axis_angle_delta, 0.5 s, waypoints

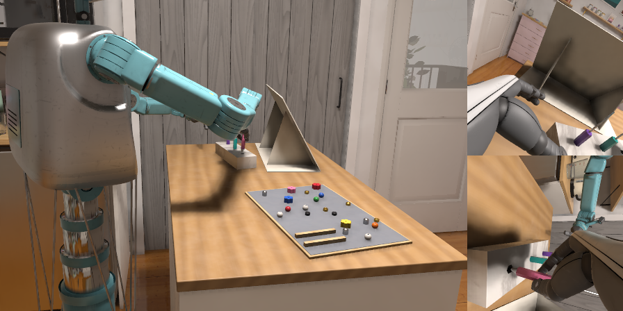R 583 -44 105, 62 16 -77, -26 97 0, 1, tips 15 36 124, 16 58 125, 7 45 62. L 635 193 94, -8 -92 -37, -99 4 12, 96, tips 15 12 123, 21 -106 124, 4 -106 125. Base. Camera -360 -1256 463, 57 77 -27, 81 -59 2

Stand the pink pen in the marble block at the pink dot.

right position: 0.1 -0.1 -1.0; rotation: 0.52 0.79 0.33 4.4; gripper: 0.0; thumb: 0.1 1.0 -0.3; index: 0.1 -0.9 -0.3; middle: 0.0 0.0 0.0
left position: 0.0 0.0 0.0; thumb: 0.0 0.0 0.0
base: 0.0 0.0 0.0
